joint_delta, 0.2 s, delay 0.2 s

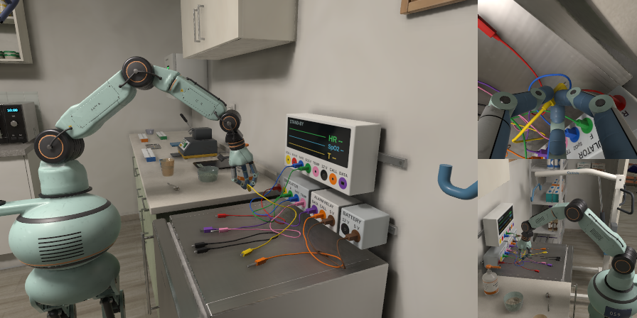R joints 109 46 80 14 42 -35, -216 -629 113, -4 -25 -97, 14 -96 24, 5, tips 0 -14 146, 4 2 143, -11 7 145. Torso joints 281. Base. Camera -1205 -197 483, 90 -36 -24, -37 -93 0

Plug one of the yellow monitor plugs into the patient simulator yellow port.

R514492569697347597495t500509495i498499498m508489493
